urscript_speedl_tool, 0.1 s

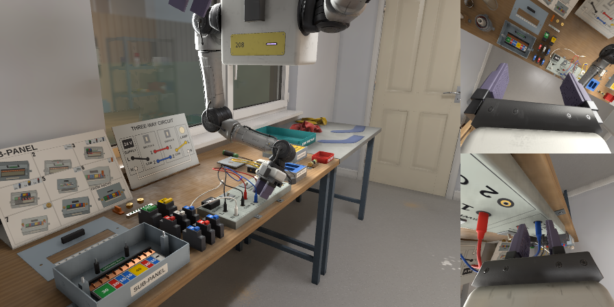R 111 475 1054, -49 83 -26, 54 5 -84, 31. L -92 -111 776, -42 89 15, 32 0 95, 94. Base. Camera 1336, 0 29 96, 100 0 0

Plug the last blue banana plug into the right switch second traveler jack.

speedl(in_tool([-0.074, -0.025, -0.132, -0.07, 0.34, -0.13]), a=5) # right
rq_move(164) # right
speedl(in_tool([0.000, 0.000, 0.000, 0.00, 0.00, 0.00]), a=5) # left
rq_move(0) # left
set_base([0.000, 0.000, 0.00])
